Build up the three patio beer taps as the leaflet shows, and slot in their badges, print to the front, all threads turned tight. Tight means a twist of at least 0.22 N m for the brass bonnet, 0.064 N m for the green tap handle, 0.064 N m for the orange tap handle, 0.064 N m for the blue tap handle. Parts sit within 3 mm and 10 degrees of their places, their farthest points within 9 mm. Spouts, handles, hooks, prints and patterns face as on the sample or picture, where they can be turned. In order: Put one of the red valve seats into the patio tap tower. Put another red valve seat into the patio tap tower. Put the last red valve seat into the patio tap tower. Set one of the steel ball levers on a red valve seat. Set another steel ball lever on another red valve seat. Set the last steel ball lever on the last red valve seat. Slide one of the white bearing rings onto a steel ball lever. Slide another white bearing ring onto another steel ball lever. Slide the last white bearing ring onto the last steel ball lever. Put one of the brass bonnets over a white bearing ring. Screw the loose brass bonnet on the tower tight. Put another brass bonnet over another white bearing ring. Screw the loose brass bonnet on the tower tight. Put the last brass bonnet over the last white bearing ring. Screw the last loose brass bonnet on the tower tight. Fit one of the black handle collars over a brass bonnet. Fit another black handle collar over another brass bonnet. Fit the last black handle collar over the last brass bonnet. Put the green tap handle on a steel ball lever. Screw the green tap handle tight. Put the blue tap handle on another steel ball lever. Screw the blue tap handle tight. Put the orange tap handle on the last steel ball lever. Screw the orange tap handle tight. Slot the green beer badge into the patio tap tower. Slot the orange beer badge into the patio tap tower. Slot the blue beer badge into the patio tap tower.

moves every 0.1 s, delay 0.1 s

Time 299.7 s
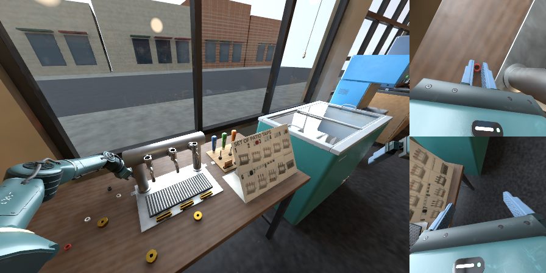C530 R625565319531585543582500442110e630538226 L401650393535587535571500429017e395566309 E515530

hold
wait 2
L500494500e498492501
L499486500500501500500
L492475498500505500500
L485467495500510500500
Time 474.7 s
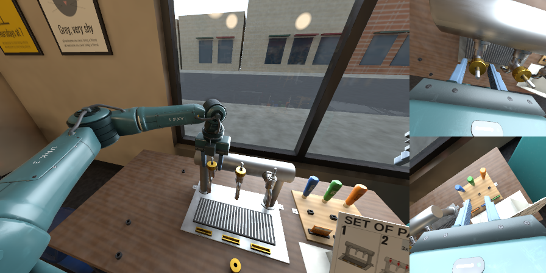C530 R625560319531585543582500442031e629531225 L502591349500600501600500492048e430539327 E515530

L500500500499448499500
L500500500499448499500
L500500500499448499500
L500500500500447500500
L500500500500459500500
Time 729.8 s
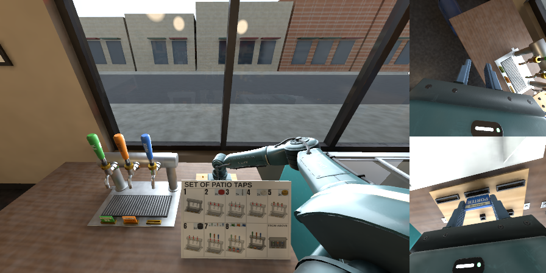C530 R512655370500600500400500501055e568564335 L350559284459585534565500576032e368535193 E471530

R479470531502494500500e478488509
R474465527503492500500
R470460520504491500500
R469459512504489500500
R468459504504488501500
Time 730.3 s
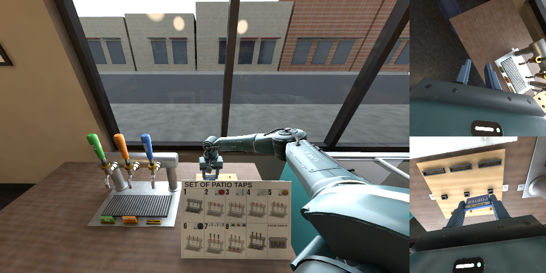C530 R499636383500600505401500487055e557556339 L350559284459585534565500576032e368535193 E471530

R466460497504489501500
R465462489504490501500
R465465482503490501500
R466470475502492501500
R466475469502495501500
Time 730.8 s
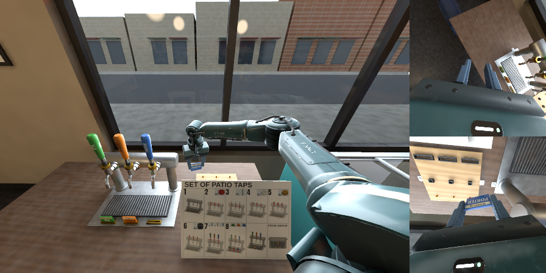C530 R481616378496599511405500468055e550548341 L350559284459585534565500576032e368535193 E471530

R466482465501498500500
R466488462
R467496459498503500500e475495499
R468504459498506500500
R469513460497508499500
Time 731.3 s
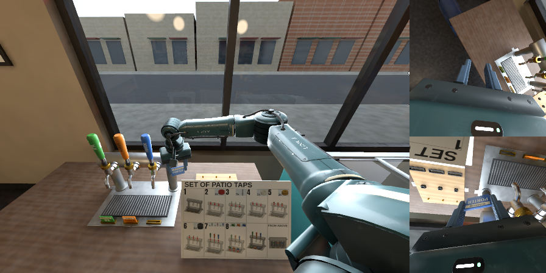C530 R463609358496599512405500468055e537545341 L350559284459585534565500576032e368535193 E471530

R470521462496509499500
R471529467496510499500
R472535473496511499500
R474541479496511500500
R476544485496511500500
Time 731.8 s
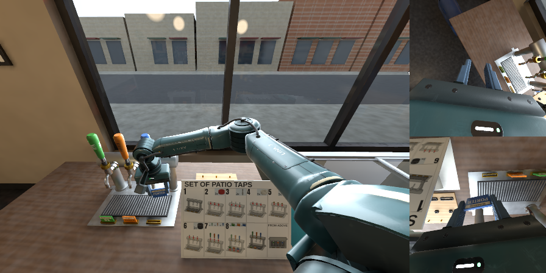C530 R447623340500600505401501486055e519555337 L350559284459585534565500576032e368534193 E471530

R478547492497509500500
R481548498498507500500
R486545504499505501500
R491539508
R496528507
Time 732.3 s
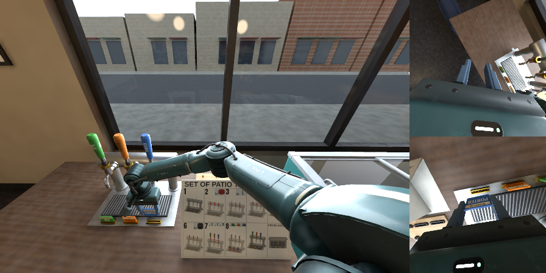C530 R437648338501600500400501500055e507569328 L350559284459585534565500576032e368534193 E471530

R499518503500500500500
R500508501
R500502500
hold
hold
R500500500
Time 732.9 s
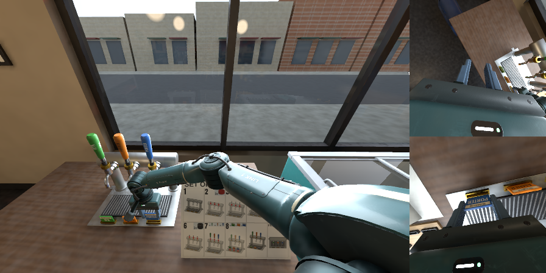C530 R437655339501600500400501500055e505572326 L350559284459585534565500576032e368534193 E471530

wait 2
R501501499500501500500
R501502499500502500500
R501504499
R500506500
R500508500
R500509500
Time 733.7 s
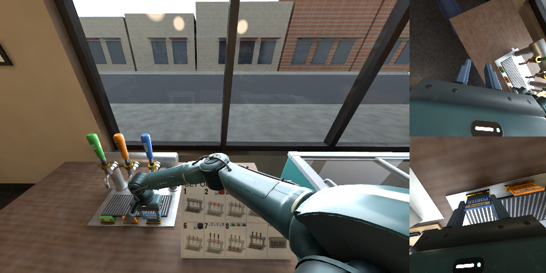C530 R437657339501600500400501502055e505574325 L350559284459585534565500576032e368534193 E471530

R500510500
R500509500
R500508500
R500506500
R500503500
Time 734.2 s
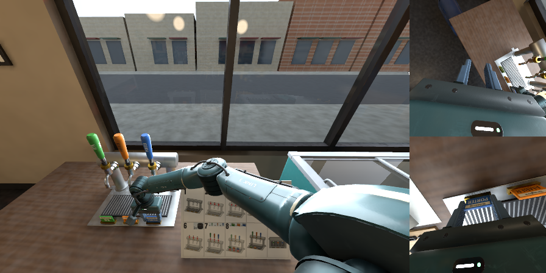C530 R437661339501600500400501502055e503576323 L350559284459585534565500576032e368534193 E471530

R500502500
R500502500500500500500
hold
hold
R500501500
hold
hold
R501500500500500500514
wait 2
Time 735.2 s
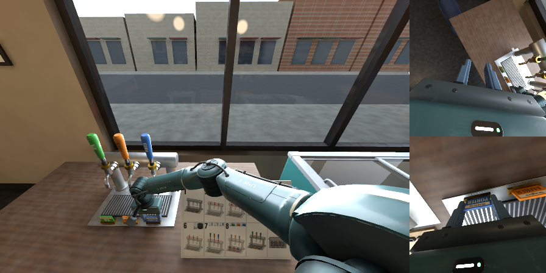C530 R437661339500600500400500502066e504576323 L350559284459585534565500576032e368534193 E471530

hold
hold
hold
R500494500
R500487500
R499480498
